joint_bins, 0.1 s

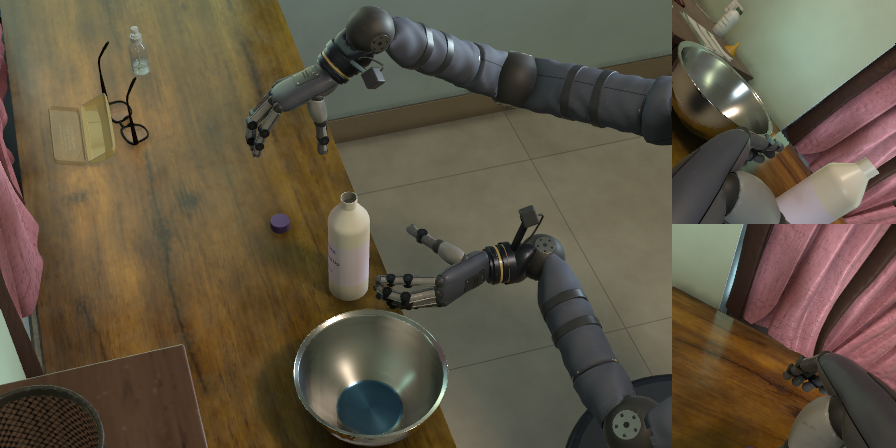R joints 67 49 -29 75 59 -77 14, 681 -407 204, 20 17 -96, 98 -6 19, 90, tips 15 -6 124, 21 99 125, 4 99 125, -12 99 122, -28 99 105. L joints 52 -11 -84 83 -38 -85 173, 561 -217 117, 75 -66 0, -66 -75 0, 96, tips 15 12 123, 21 -106 124, 4 -106 125, -13 -107 122, -28 -104 102. Torso joints 518. Camera 942 828 1419, -18 -65 -74, -96 27 -1

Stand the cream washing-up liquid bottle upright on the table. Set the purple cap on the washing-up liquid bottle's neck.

129 122 123 111 129 130 106 239 128 128 128 128 128 128 128 128 128 128 128 128 128 128 128 128 128 128 128 128 128 128 255 128 128 128 128 128 128 128 128 128 128 128 128 128 128 128 128
